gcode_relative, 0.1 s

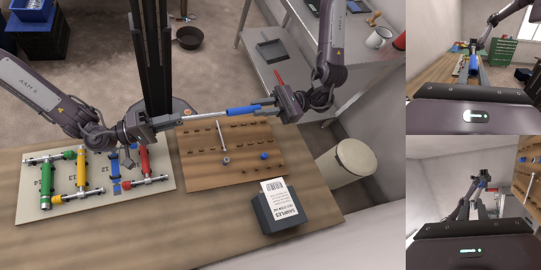R 438 15 1012, 0 98 21, 0 21 -98, 17. L 437 244 1012, 0 -100 0, -100 0 0, 21. Base. Camera 754 -50 1522, -44 21 -87, 23 97 11

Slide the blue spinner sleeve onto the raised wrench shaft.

T1 G91 G1 X0.0 Y0.0 Z0.0 A0.0 B0.0 C0.0 S0.0
T2 G91 G1 X0.6 Y-6.0 Z-0.5 A0.0 B0.0 C0.0 S0.3
